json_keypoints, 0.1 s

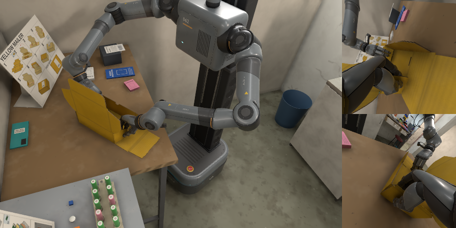R 551 -234 844, 10 2 -99, -26 97 0, 20, tips 17 31 123, 25 68 124, 6 67 124, -13 43 60. L 544 10 832, 48 -16 -86, 15 98 -10, 0, tips 15 -42 121, 24 -55 125, 6 -54 124, -13 -54 121. Base. Camera 909 672 1743, -49 -49 -72, -75 66 5
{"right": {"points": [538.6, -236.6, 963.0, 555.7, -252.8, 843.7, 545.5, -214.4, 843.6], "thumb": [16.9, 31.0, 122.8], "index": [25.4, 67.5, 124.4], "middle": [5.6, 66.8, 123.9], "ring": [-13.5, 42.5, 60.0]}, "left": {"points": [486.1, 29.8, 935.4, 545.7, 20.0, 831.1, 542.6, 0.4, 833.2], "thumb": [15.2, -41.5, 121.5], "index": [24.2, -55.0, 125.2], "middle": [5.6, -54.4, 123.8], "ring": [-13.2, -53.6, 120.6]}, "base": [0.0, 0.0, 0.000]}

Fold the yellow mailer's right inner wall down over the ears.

{"right": {"points": [541.0, -239.8, 964.0, 554.4, -246.9, 844.4, 548.9, -225.5, 844.6], "thumb": [18.9, 48.0, 117.8], "index": [24.4, 59.5, 122.4], "middle": [5.6, 58.8, 121.9], "ring": [-13.5, 41.5, 60.7]}, "left": {"points": [487.7, 30.7, 929.6, 546.4, 22.0, 824.9, 543.5, 2.3, 826.8], "thumb": [19.3, -64.5, 110.5], "index": [23.2, -37.1, 117.3], "middle": [5.6, -46.2, 119.8], "ring": [-13.1, -49.9, 119.4]}}
